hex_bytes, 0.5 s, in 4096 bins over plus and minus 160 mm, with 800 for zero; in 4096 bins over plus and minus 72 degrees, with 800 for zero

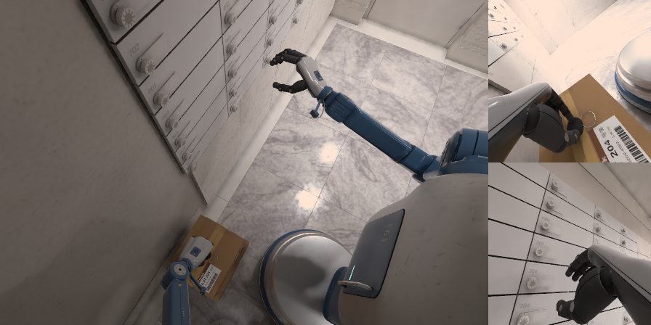R 135 762 706, -75 50 42, -13 -75 65, 60, tips 21 26 176, 30 107 178, 5 107 178, -18 108 173, -39 111 155. L -166 1280 80, -1 100 -1, -48 -1 -88, 11, tips 22 -43 177, 22 -89 179, 9 -62 106, -14 -57 94, -31 -55 84. Camera 1823, 1 92 40, 100 -1 0

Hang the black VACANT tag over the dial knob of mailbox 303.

7FF8008008008008008EE800800800800800800800800800800800800800800800800800800800800800FFF80A74A7D181889A7C88038097B87F58027CF80A7F47D4
